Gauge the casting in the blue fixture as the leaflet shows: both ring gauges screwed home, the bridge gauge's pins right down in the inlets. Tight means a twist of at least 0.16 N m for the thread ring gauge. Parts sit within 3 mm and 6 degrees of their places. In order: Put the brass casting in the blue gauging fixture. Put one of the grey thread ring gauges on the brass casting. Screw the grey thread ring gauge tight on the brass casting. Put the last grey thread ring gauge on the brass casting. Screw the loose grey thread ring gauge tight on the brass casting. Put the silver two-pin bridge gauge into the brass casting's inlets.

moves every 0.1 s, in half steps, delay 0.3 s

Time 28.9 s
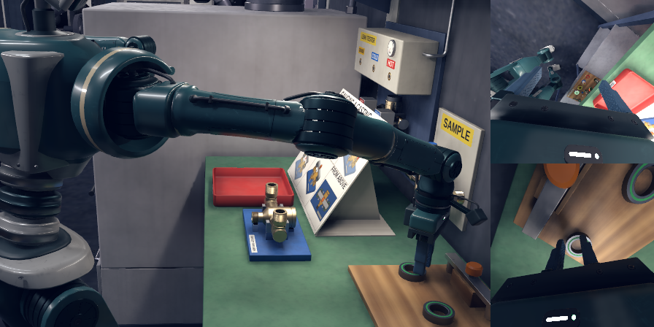C520 R591635467500600500444499417023e532554429 L434599576499600499593501537110e365550603

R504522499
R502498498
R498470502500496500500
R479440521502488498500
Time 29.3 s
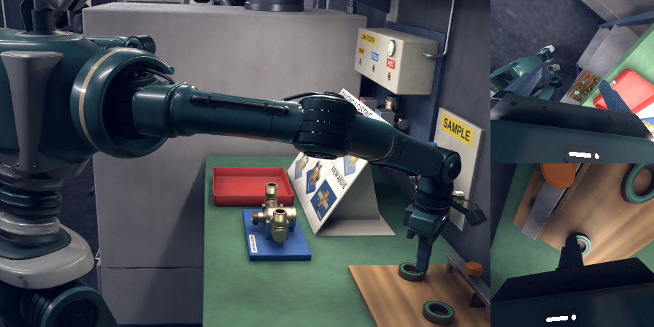C520 R591635466500600500443500418000e532554428 L434599576499600499593501537110e365550603

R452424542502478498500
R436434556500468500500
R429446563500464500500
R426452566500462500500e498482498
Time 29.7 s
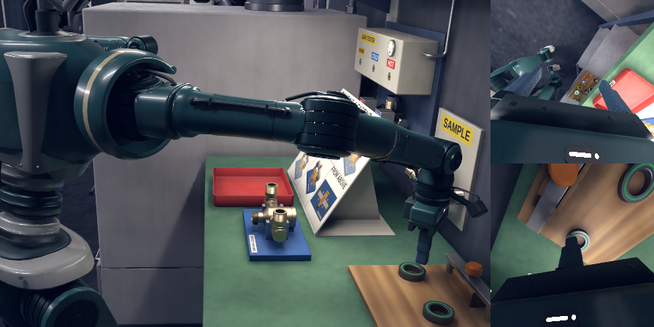C520 R589629468500600500447500415000e531552424 L435599576498600499593502537110e365550603

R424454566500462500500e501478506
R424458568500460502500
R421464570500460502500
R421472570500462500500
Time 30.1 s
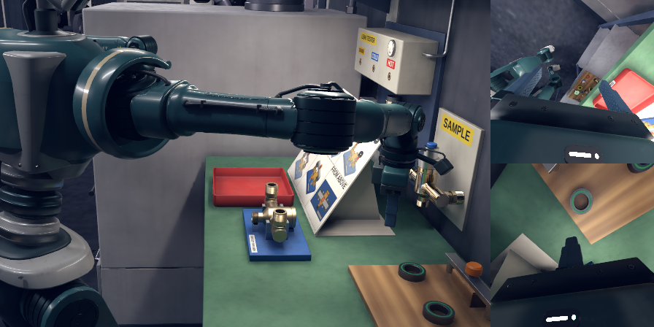C520 R574616480501600501470501405000e529548420 L435599576498600499593502537110e365550603

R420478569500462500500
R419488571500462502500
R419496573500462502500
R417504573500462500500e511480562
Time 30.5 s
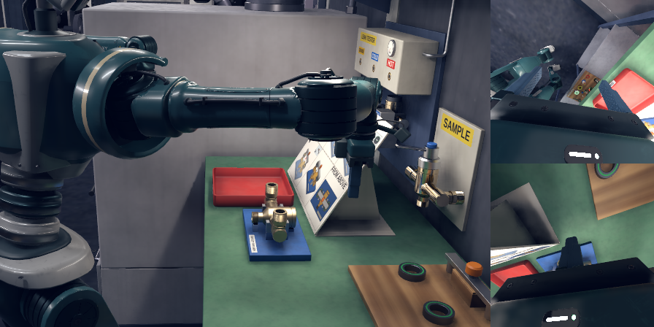C520 R557608495501600501499501400000e531545425 L435599576498600499593502537110e365550603

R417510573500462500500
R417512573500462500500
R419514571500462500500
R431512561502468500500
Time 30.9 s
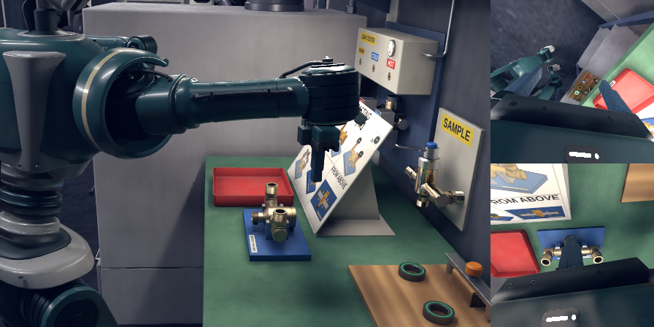C520 R542607508500600500524500403000e533542436 L435599576498600499593502537110e365550603

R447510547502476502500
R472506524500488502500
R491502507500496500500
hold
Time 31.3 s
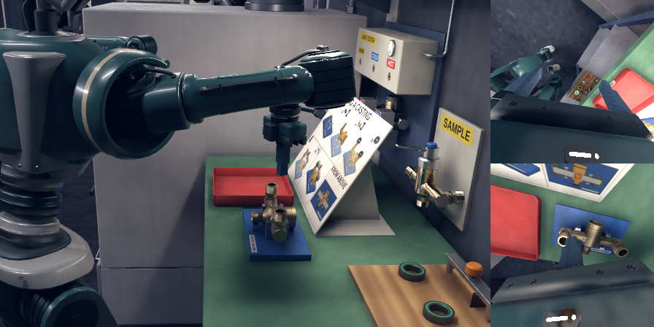C520 R522610525501600500552500415000e534540452 L435599576499600499593502537110e365550603

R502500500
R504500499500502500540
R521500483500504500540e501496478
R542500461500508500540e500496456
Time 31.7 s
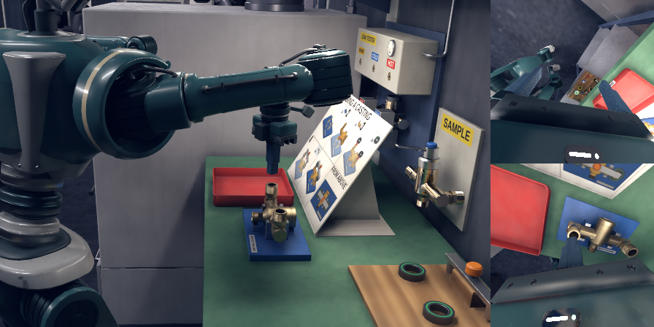C520 R519610528500600500557500418000e534540456 L435599576499600499593502537110e365550603

R561502442500512500540
R572502431500516500540
R579502428500518500538
R581504427500516500500
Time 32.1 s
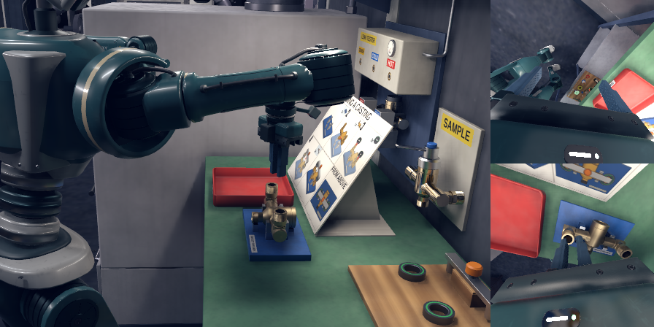C520 R523610524500600500555500416021e534539451 L435599576499600499593502537110e365550603

R581506427500516500500
R579510428500518500500
R579514426498518500500e487510452
R577518428498516500500e487508460
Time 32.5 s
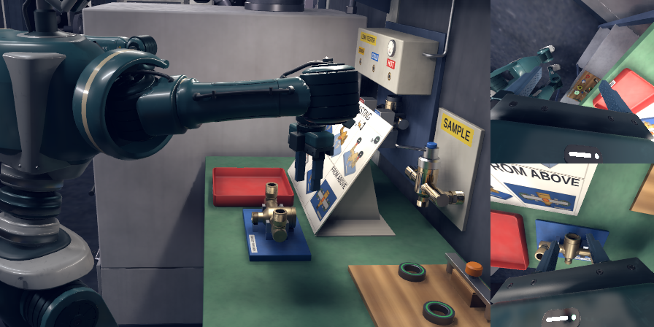C520 R540611509500600501544501410057e533543435 L435599576499600499593502537110e365550603

R579522428500518500500e489512466
R579526428500518500500e490512472
R577530430498516500500
R574530432498516498500
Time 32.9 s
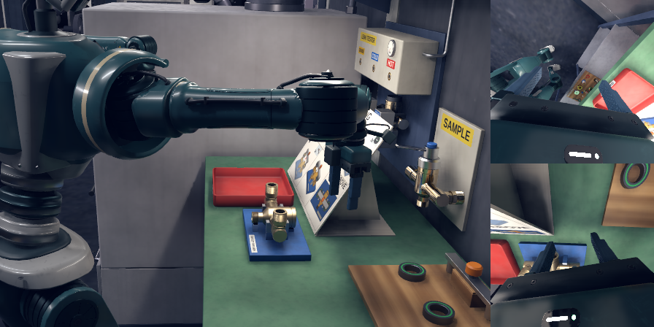C520 R557613494500600500532501405068e531546424 L435599576499600499593502537110e365550603

R574532432500518498500
R574532432500518500500
R563528442500514500500
R548522458500510498500
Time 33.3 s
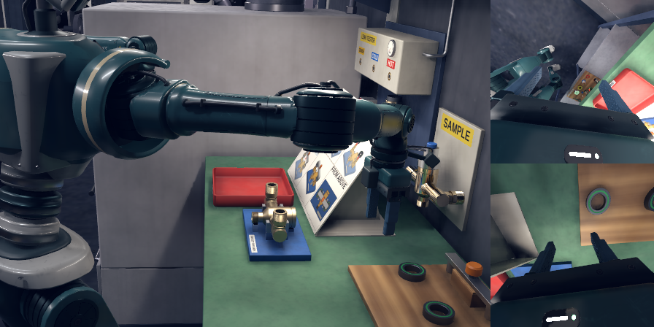C520 R573620479500600500520500402068e529549420 L435599576499600499593502537110e365550603

R527512478
hold
R500500500
hold
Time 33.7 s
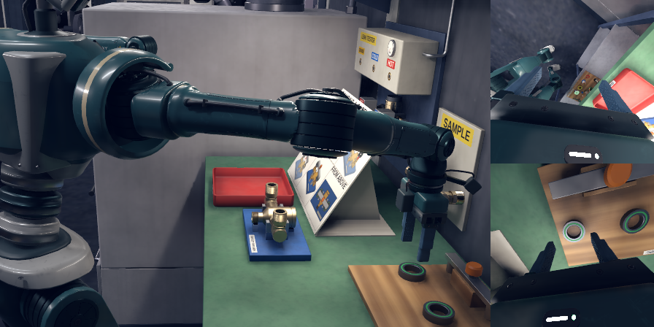C520 R587626466500600500509501400068e530551421 L435599576499600499593502537110e365550603

R500502500
R493518503
R487536506
R491542505
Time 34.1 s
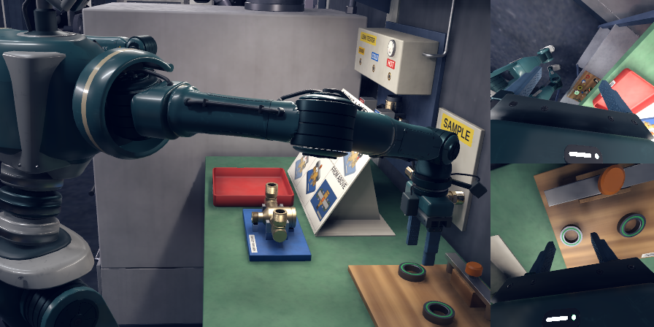C520 R588626465500600500509500400068e530551422 L435599576499600499593502537110e365550603

R497540504
R500532502
R500524500
R500516500
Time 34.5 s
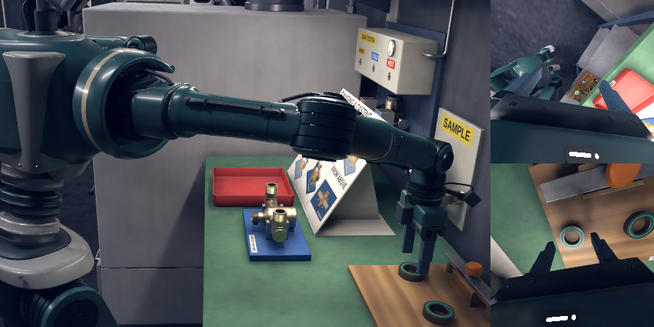C520 R586632466500600500509500400068e530553422 L435599576499600499593502537110e365550603

R500510500
R500504500
hold
R500500500500500500460
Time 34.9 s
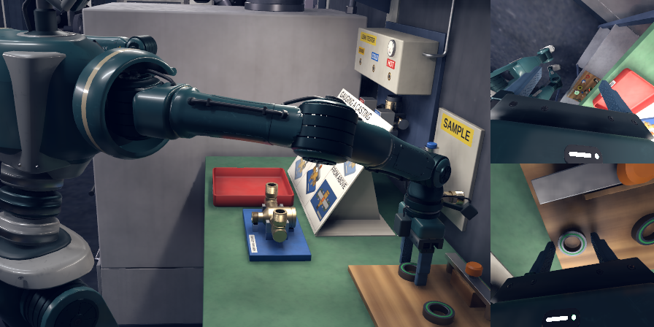C520 R586638466500600500509500400068e531554424 L435599576499600499593502537110e365550603

R500500500500500500460
R500500500500500500460
R500500500500500500460
R500500500500500500490
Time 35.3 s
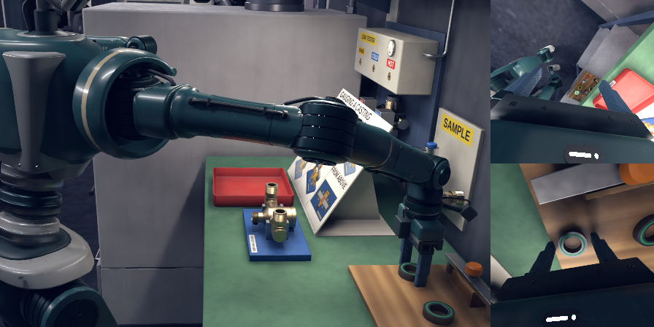C520 R586638466500600500509500400064e531554424 L435599576499600499593502537110e365550603

R500500500500500500490
R500500500500500500490
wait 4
R500474500
R495448503500498500500e494480485 Le498500500
R477432523500488500500
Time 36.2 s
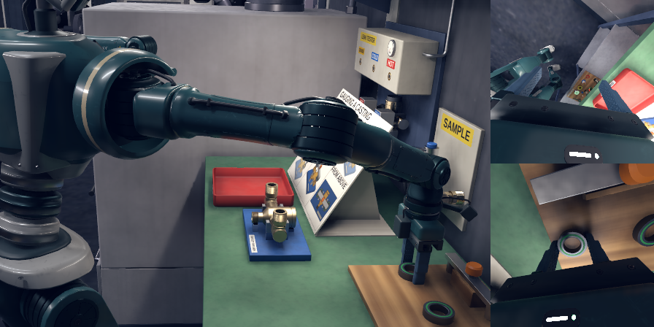C520 R586638466500600500509500400051e531554424 L435599576499600499593502537110e365550603

R454436542500478500500
R437448558500470500500
R430462565500466500500
R428470569500464502500
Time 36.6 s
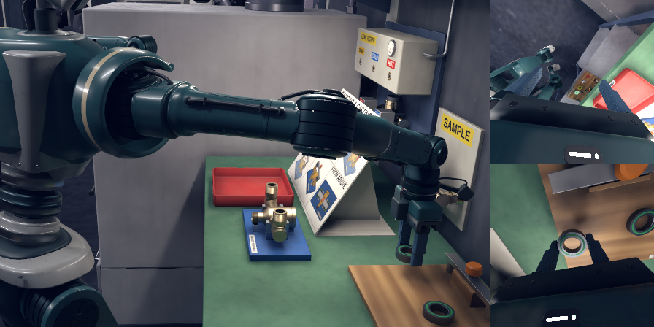C520 R583628470500600500515500401051e530551421 L435599576499600499593502537110e365550603

R428470569500464502500
R425470570500462500500e507484521
R428470569500462500500e509480525
R428472569500464500500
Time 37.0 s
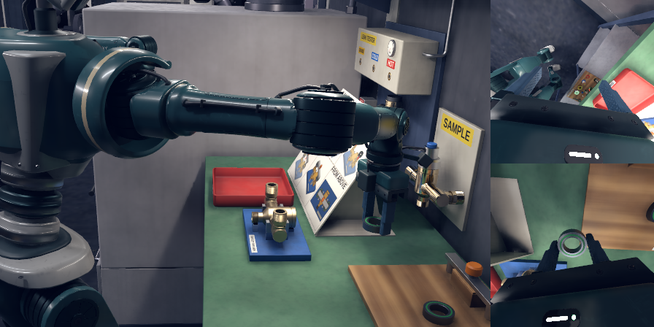C520 R568620483500600500539500408051e529549420 L435599576498600499593502537110e365550603

R426474568500464502500
R426478568500464502500
R425478570500462500500
R425484570500464500500e510478556
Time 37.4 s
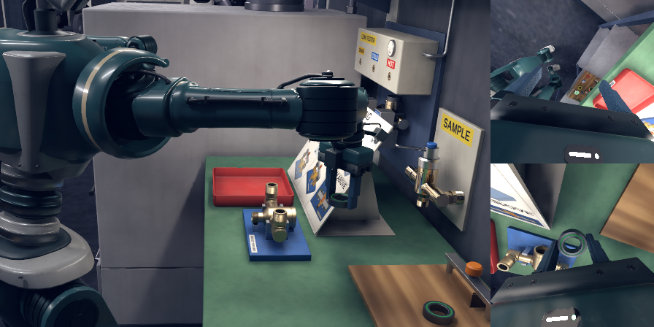C520 R552614498501600500563500422051e531546425 L435599576499600499593502537110e365550603

R425488570500464500500e509478566
R423496570500462500500e506482570
R426504568500464500500
R437506558502470500500
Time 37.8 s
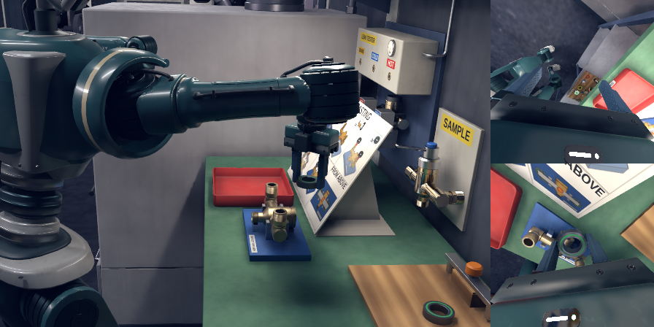C520 R538610511500600500580500440051e534543437 L435599576498600499593502537110e365550603

R451504546502476502500
R472502524
R493500509500496500500
hold
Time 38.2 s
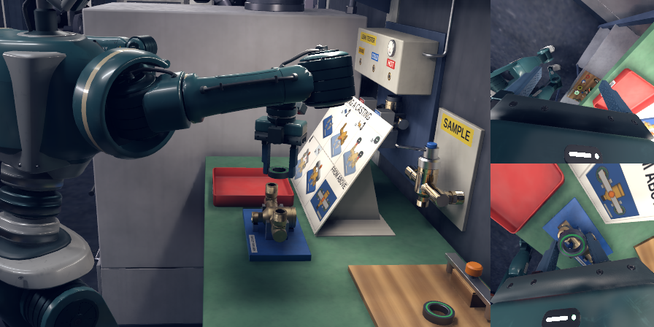C520 R521610526500600500593500464051e534540452 L435599576498600499593502537110e365550603

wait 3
R500498500
hold
hold
R501514496
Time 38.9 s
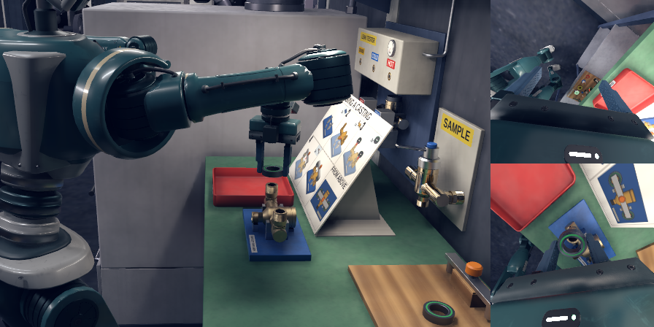C520 R519611528500600500595500468051e534540456 L435599576499600499593502537110e365550603

R499528492498500502500
R499528494
R500522498
R500516500
R500514500
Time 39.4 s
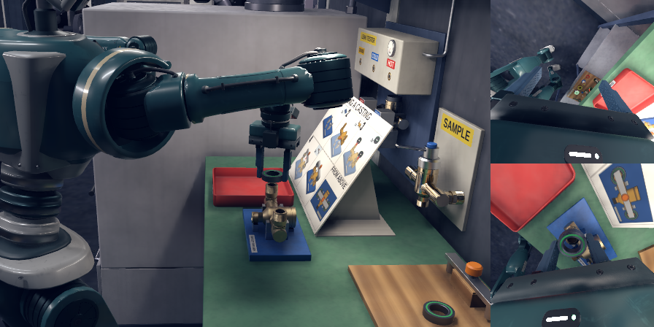C520 R519614528499600500595500468051e535541456 L435599576499600499593502537110e365550603

R500512500
R500510498500508498500
R500504500500546498500e500496500
R500500500500588500500
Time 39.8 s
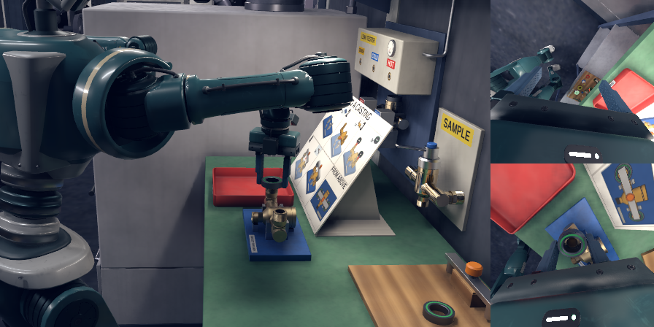C520 R519618527499600499595501468051e535543457 L435599576499600499593502537110e365550603

R500500500500608500500e500494502
R500500500500610500500
R500500500500610500500
R500500500500610500500e497492506
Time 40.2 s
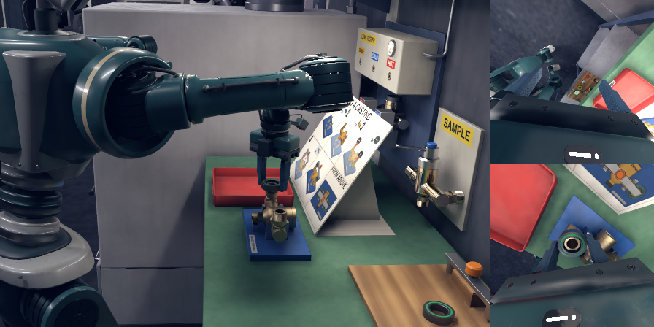C520 R519619527499600500572500431051e535543457 L435599576499600499593502537110e365550603

R500500500500612500500
R500500502500612500500
R500500502500612500500
R500500502500612500500e500496502
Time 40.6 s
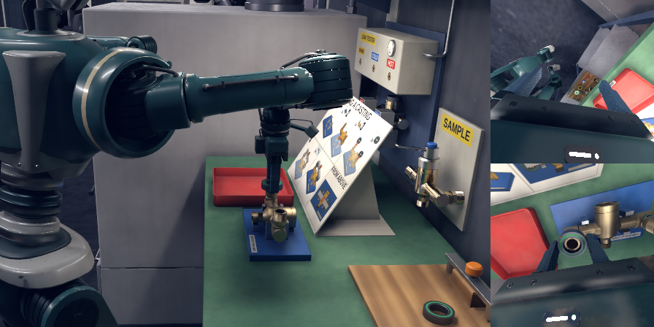C520 R519619527499600499498499400051e535542457 L435599576499600499593502537110e365550603

R500500502500610500500
R500500502500612500500e497490506
R500500502500610500500
R500500502500610500500
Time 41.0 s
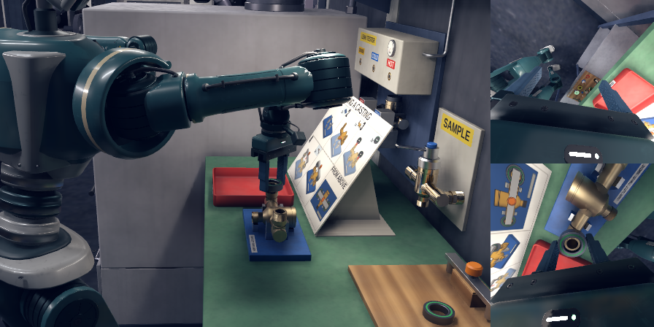C520 R519619527499600499425499434051e534542457 L435599576499600499593502537110e365550603

R500500502500612500500
R500500502500612500500
R502500502500610498500e499494504
R502500502500612498500
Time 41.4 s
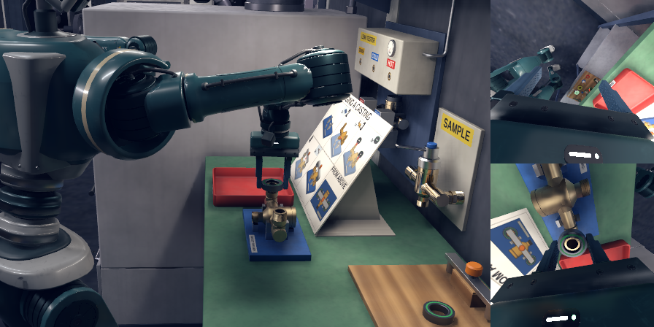C520 R519619527499600499401499511051e534540458 L435599576499600499593502537110e365550603

R502500502500612500500e497488506
R502500500500612498500
R502500500500612498500
R502500500500612500500
